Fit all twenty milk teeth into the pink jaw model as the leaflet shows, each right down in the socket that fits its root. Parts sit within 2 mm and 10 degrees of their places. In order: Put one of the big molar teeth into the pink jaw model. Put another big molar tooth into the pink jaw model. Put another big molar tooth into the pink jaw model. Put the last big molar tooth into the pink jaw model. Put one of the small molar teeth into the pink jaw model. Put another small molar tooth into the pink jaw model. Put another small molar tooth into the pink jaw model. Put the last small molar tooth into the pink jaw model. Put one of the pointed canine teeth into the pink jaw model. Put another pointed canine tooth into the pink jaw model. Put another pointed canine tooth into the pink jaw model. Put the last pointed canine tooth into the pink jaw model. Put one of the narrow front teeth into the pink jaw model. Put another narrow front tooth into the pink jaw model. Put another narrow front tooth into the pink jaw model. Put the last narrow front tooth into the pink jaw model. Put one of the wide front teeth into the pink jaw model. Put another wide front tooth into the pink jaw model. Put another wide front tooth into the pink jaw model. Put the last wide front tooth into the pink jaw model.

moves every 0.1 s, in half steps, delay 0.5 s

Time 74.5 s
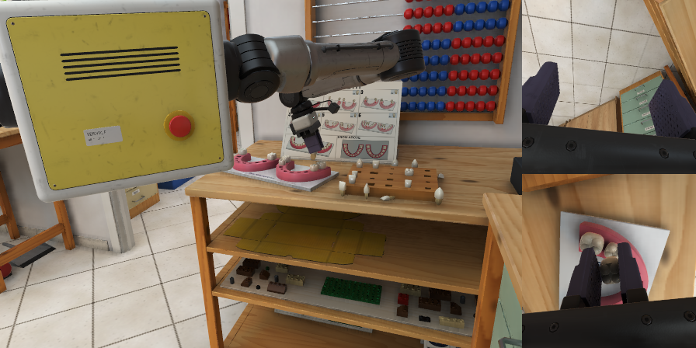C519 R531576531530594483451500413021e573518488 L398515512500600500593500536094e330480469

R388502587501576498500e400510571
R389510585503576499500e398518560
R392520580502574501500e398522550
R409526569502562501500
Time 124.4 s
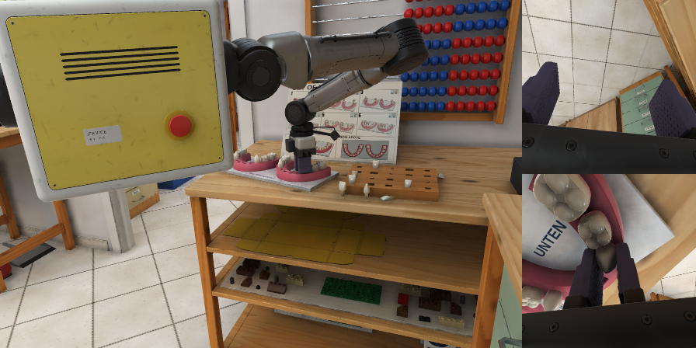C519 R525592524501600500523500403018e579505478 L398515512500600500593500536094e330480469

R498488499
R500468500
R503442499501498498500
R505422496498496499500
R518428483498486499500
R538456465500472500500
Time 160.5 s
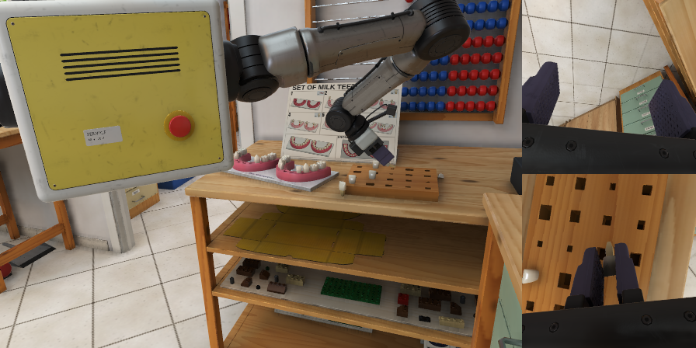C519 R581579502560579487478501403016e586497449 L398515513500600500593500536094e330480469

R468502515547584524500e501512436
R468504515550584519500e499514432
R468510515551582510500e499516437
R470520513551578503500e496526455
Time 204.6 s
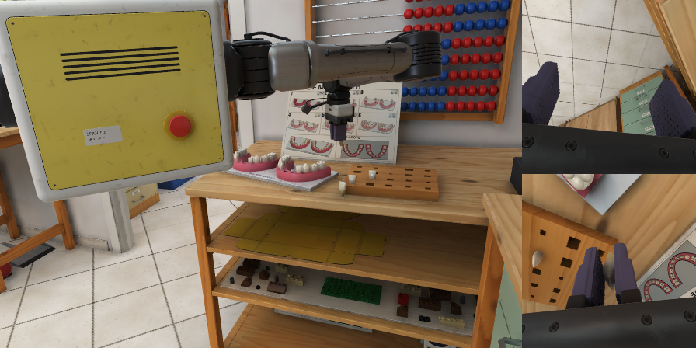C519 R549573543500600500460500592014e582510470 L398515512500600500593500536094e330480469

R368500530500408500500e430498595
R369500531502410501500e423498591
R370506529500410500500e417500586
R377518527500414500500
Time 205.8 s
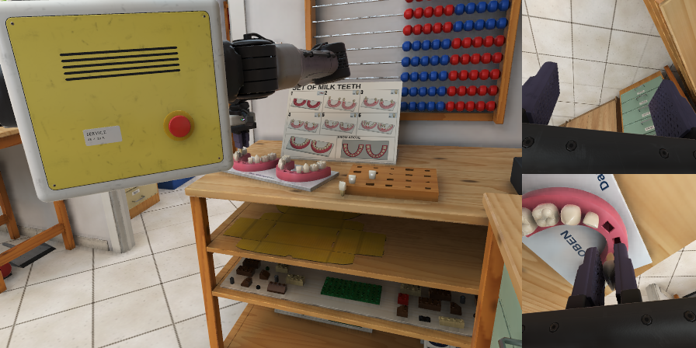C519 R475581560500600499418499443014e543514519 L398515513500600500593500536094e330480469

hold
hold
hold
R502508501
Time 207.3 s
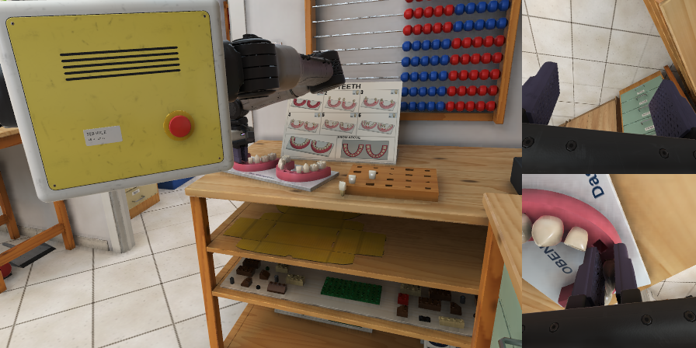C519 R475592560500600500419500442014e541519520 L398515512500600500593500536094e330480469

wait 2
R500496500
R500478500e502482501
R500454500
R503430499
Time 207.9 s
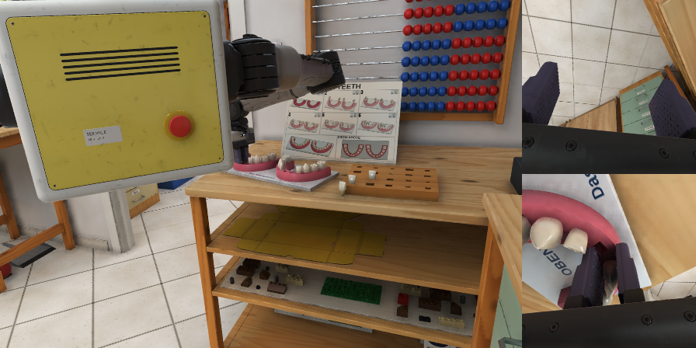C519 R475592560500600500419500442024e541519520 L398515512500600500593500536094e330480469

R510420492500500500505
R531442475500498500500
R554472454
R581494431498496499500
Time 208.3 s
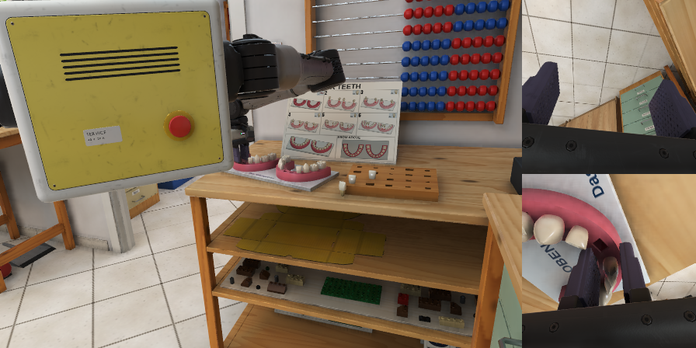C519 R475587560500600500419500442024e542516520 L398515512500600500593500536094e330481469

R598500416498494499500
R608502409500494500500
R609502407500494500500
R609500407
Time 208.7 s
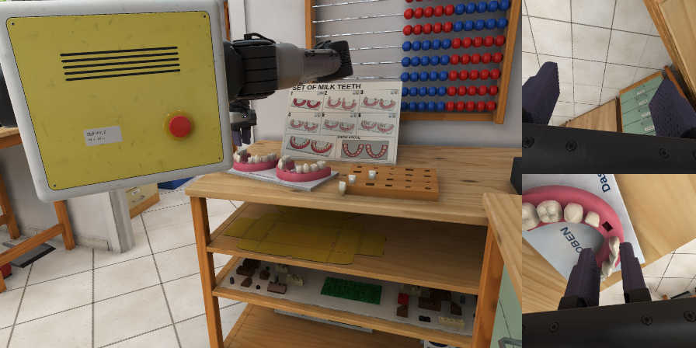C519 R481575555500600500419500441024e550512514 L398515513500600500593500536094e330480469

R608502409498494499500
R611504408498494499500
R611508408500494500500e555496347 Le498500499
R608522409500496500500e542494346
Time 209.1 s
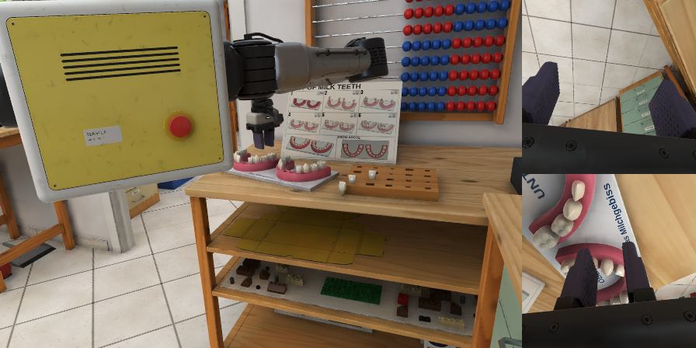C519 R502575537500600501422500438029e570512494 L398515512500600500593500536094e330481469

R606540409497494501500e528490353
R601554413498494499500e513484372
R591558424500496500500e504482392
R566548443500498500500e499488430
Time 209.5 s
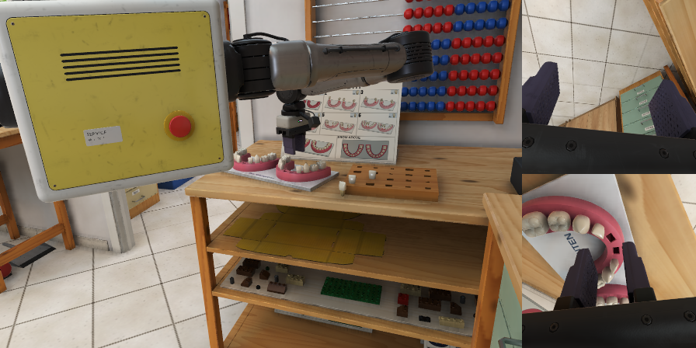C519 R525576518500600501424500435029e584510464 L398515512500600500593500536094e330480469

R543532464e498492456
R520514484
hold
hold
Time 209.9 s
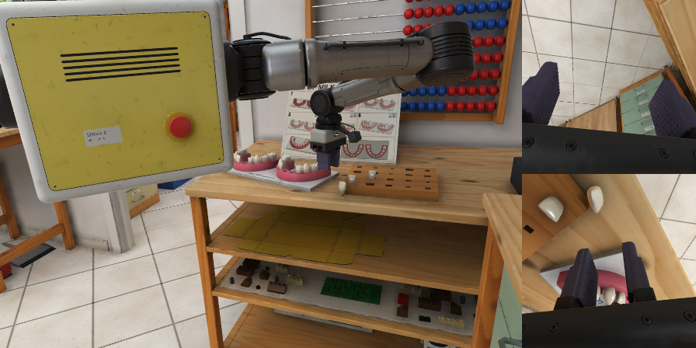C519 R546586499499600500427500432029e587507437 L398515512500600500593500536094e330480469

hold
R502510501
R502518501
R500522500
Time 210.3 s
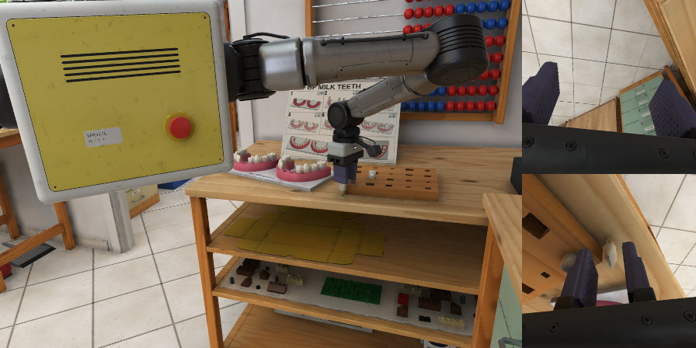C519 R551590494499600500427500432029e587506431 L398515512500600500593500536094e330481469

R500520500501500498500
R501514498
R500508500
R500504500
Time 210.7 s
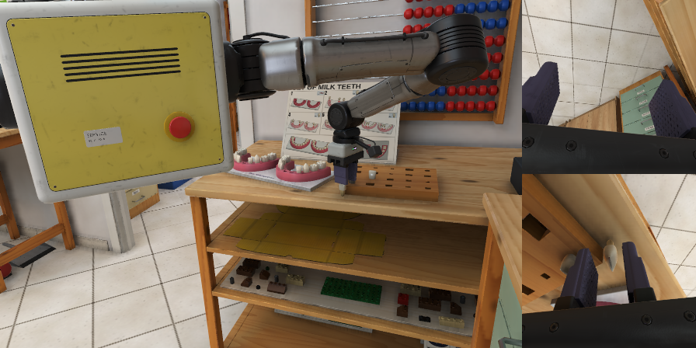C519 R552592494500600500427500432029e587506432 L398515512500600500593500536094e330481469

hold
hold
R500500500500500500479
hold
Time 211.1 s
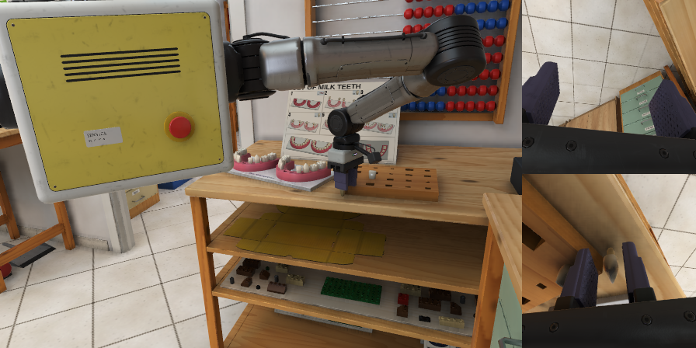C519 R552595494500600500427500432029e587507434 L398515512500600500593500536094e330481469

hold
hold
hold
hold
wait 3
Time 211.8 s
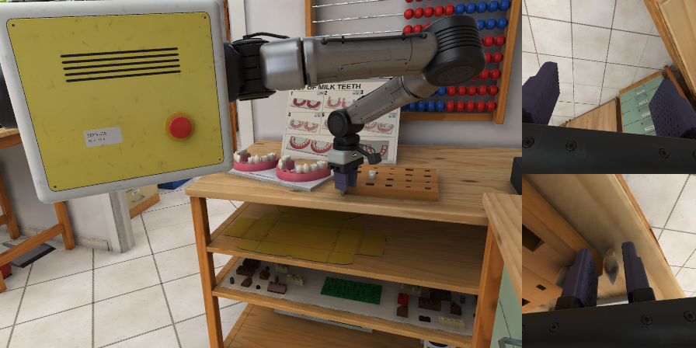C519 R552595494500600500427500432019e587507434 L398515512500600500593500536094e330481469

hold
R500478500
R499452502e497492479
R488424511e497494479
R471412526500502500500
R441426550500506500500e503510550
R414454573500508500500e502520606
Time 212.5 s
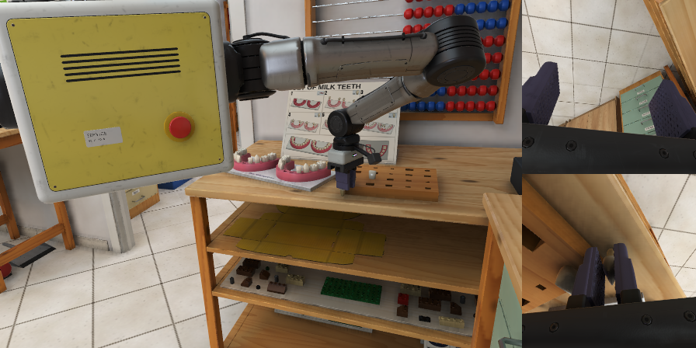C519 R552595494500600500427500432014e587506433 L398515512500600500593500536094e330481469

R394480591500510500500e493522649
R388494596500510500500e478518668
R392504591500510500500
R403512582502510501500
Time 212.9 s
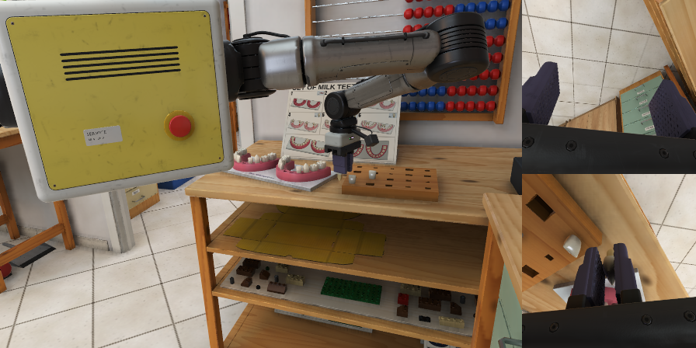C519 R548579498501600500426501433014e587506434 L398515512500600500593500536094e330480469

R427526560502508501500
R454538537
R480536516
R495526504
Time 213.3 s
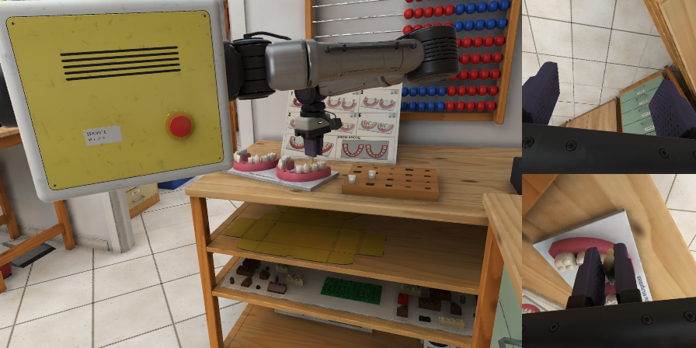C519 R526575517501600500422501438014e583510467 L398515513500600500593500536094e330481469

hold
hold
R502500501
hold
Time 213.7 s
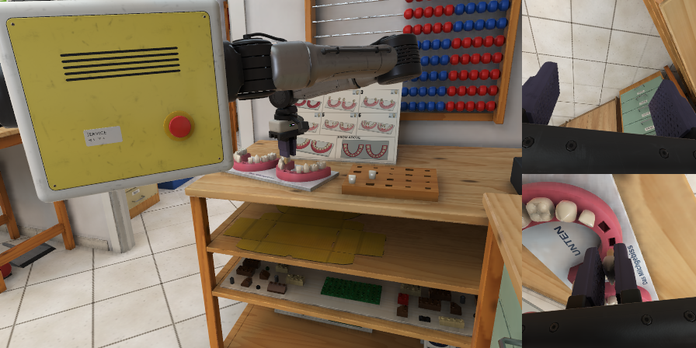C519 R513581528501600500419501441014e576512483 L398515513500600500593500536094e330480469

R500502500500502500500
R503510499
R503518499
R503524499
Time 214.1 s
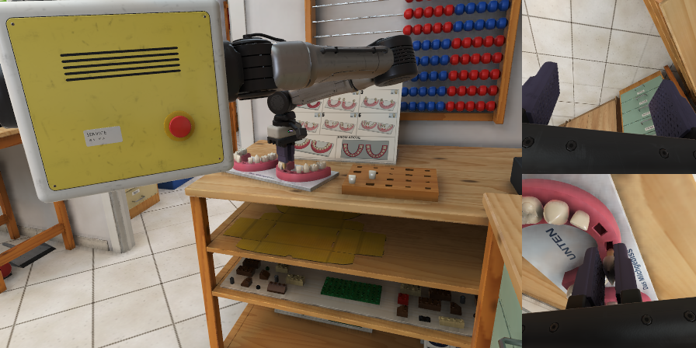C519 R513583528500600501419501441014e576512483 L398515512500600500593500536094e330481469

R500524500501500498500
R500522500
R500518500
hold
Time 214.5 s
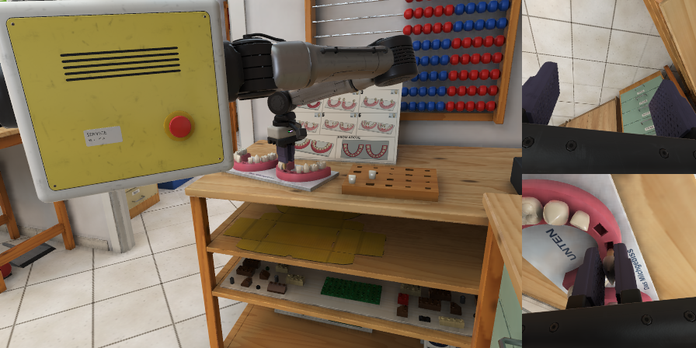C519 R513585528501600501418501442014e576512483 L398515512500600500593500536094e330481469

hold
hold
R500502500500500500510
hold
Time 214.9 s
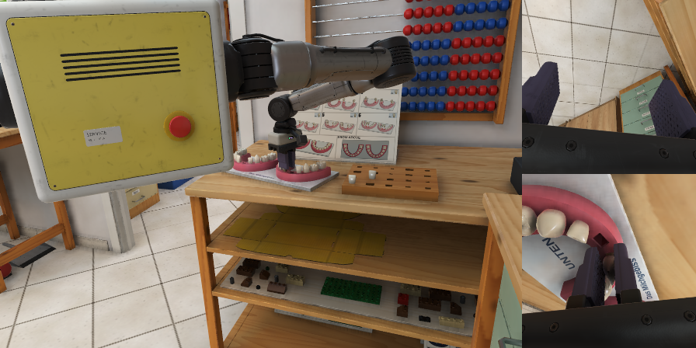C519 R513590528501600501418502442014e575513485 L398515512500600500593500536094e330481469

hold
hold
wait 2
R500486500
R500466500
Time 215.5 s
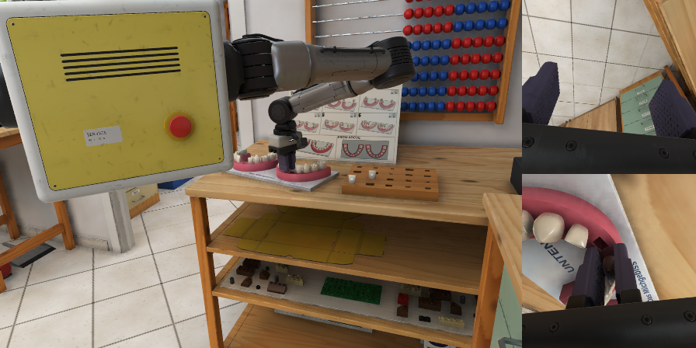C519 R513590528501600501418502442017e575513485 L398515512500600500593500536094e330481469

R503438499498506499500
R511412495495516497500
R524412489491536496505
R537436481483560493500
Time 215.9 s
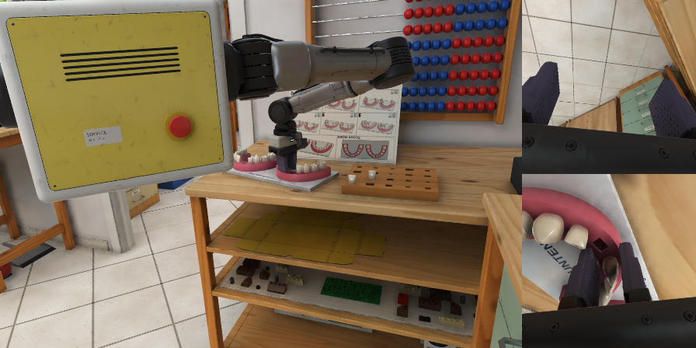C519 R513590528501600501418502442024e575513485 L398515512500600500593500536094e330481469

R547464476476580493500
R552486472473592497500
R556498470472598498500e520502451 Le500498500
R557500468472598503500
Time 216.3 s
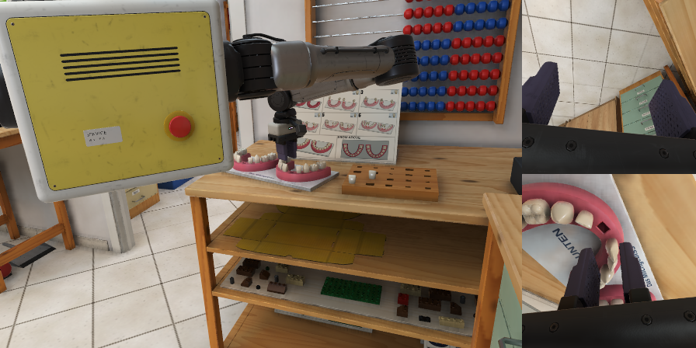C519 R515576527502600499414502449024e578511480 L398515512500600500593500536094e330481469

R556500470473598511500
R557502468476598515500
R556502470479596517500e519500409
R556504470481596521500e517502398
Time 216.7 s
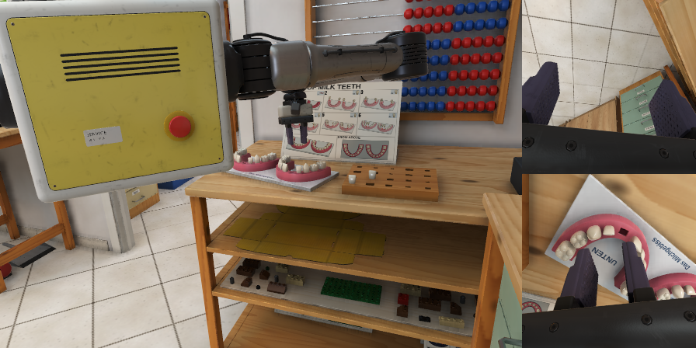C519 R524569522499598481400500505029e581510472 L398515513500600500593500536094e330480469

R556516470486598524500e512504388
R557534468491598528500e504512385
R554550469497594527500e497516388
R549562473501588524500e491526398
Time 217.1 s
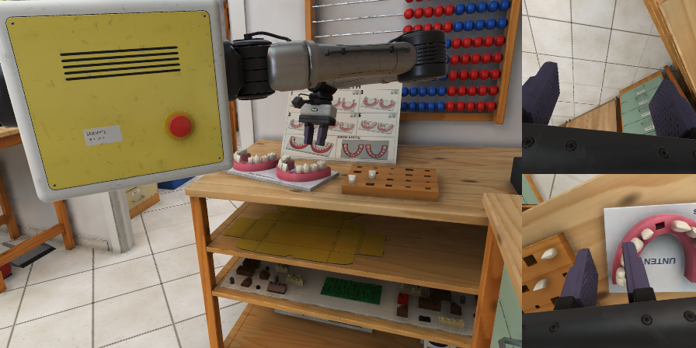C519 R536569516474592472428500569029e586510455 L398515512500600500593500536094e330480469

R540558479501572520500
R529542485503548514500
R516524494503526507500
R506510499503512502500
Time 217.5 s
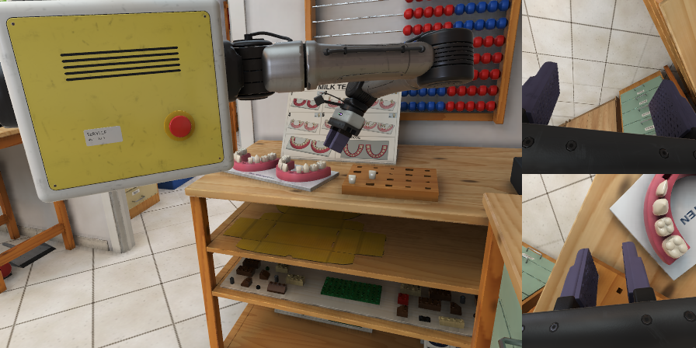C519 R548574509444583494490500600029e587512432 L398515512500600500593500536094e330480469

hold
hold
R501510498498498499500
R504520498498496499500
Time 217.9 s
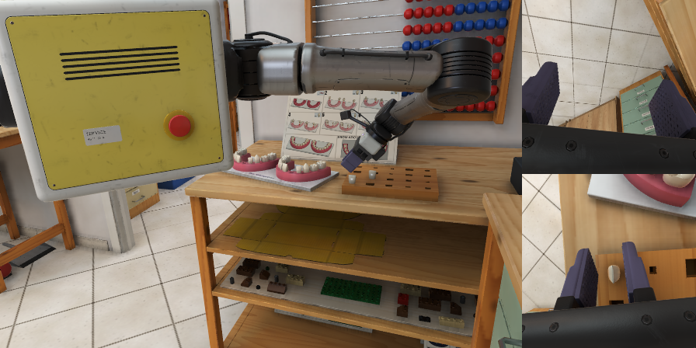C519 R555585505437575523535501594029e584516419 L398515512500600500593500536094e330480469

R503524499
R500522500
R498518499
R500512500
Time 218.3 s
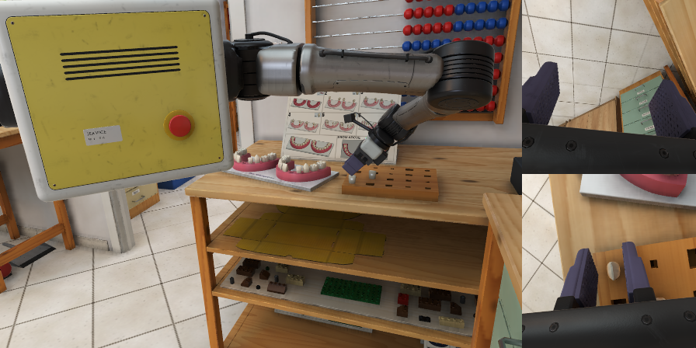C519 R556585505438574526538500592029e584517419 L398515512500600500593500536094e330480469

hold
hold
R500500500500500500480
hold
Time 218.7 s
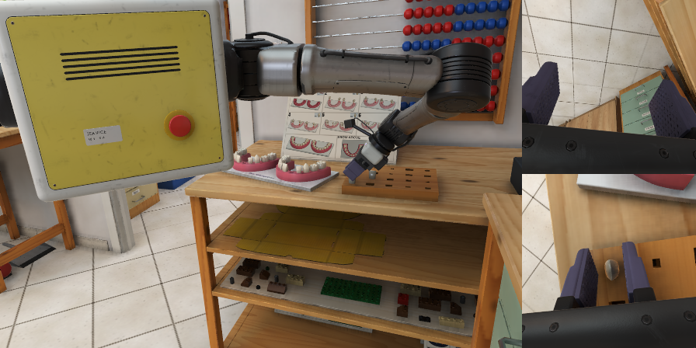C519 R556590504438574524536500593029e585518421 L398515512500600500593500536094e330480469

hold
hold
hold
hold
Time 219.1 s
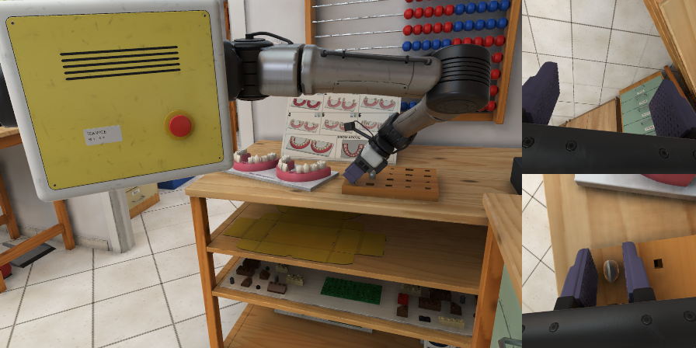C519 R556591505438574524536500593029e585519421 L398515512500600500593500536094e330480469

hold
R500500500500500500494
hold
hold
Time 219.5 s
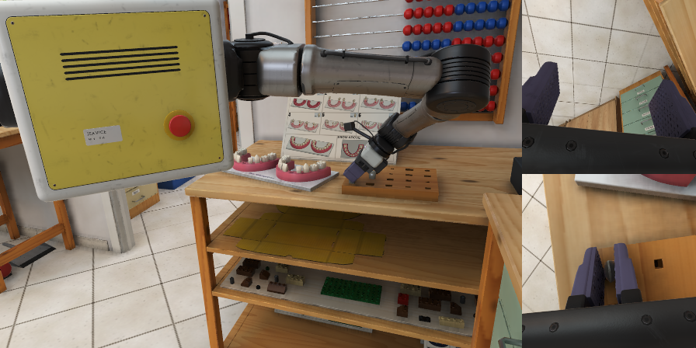C519 R556591505438574524536500593014e585519421 L398515512500600500593500536094e330480469

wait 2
R500478500
R500452500
R501422498e497476476
R497406501500500500500e496472473
R486408507e498472482
R467424517500502500500
R436454535
R408482549499504502500
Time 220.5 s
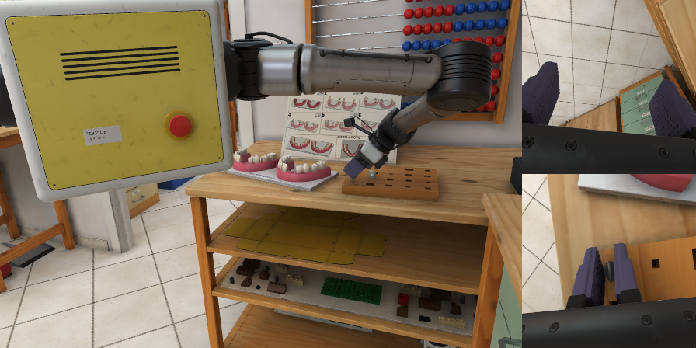C519 R556585505438575524537500593014e584515418 L398515512500600500593500536094e330480469

R387496559501506503500e514494581
R382502563502506501500e510496598
R384514560502506501500e506498611
R394528555502506501500e500498613
